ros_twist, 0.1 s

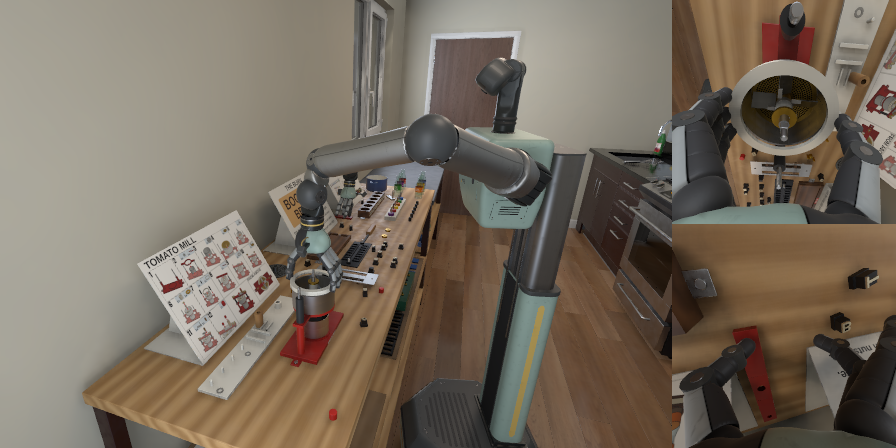R 552 -608 34, 6 23 -97, 25 94 24, 66, tips 0 -42 141, 23 103 129, 0 41 143, -23 102 129. L 596 316 184, 0 2 -100, 97 -25 0, 119, tips 0 69 146, 23 -63 147, 0 -68 147, -23 -64 147. Base. Camera 468 1177 676, 7 -93 -36, -100 -8 1

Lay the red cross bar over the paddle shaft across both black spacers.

right_twist: {linear: {x: -0.003, y: -0.001, z: 0.000}, angular: {x: 0.00, y: 0.00, z: 0.00}}
right_gripper: {position: 0.066}
right_thumb: {thumb_x: 0.000, thumb_y: 0.000, thumb_z: 0.000}
right_index: {index_x: 0.000, index_y: 0.000, index_z: 0.000}
right_middle: {middle_x: 0.000, middle_y: 0.000, middle_z: 0.000}
right_ring: {ring_x: 0.000, ring_y: 0.000, ring_z: 0.000}
left_twist: {linear: {x: -0.001, y: 0.004, z: -0.026}, angular: {x: 0.00, y: 0.00, z: 0.00}}
left_gripper: {position: 0.104}
left_thumb: {thumb_x: 0.000, thumb_y: 0.000, thumb_z: 0.000}
left_index: {index_x: 0.000, index_y: 0.000, index_z: 0.000}
left_middle: {middle_x: 0.000, middle_y: 0.000, middle_z: 0.000}
left_ring: {ring_x: 0.000, ring_y: 0.000, ring_z: 0.000}
cmd_vel: {linear: {x: 0.000, y: 0.000}, angular: {z: 0.00}}
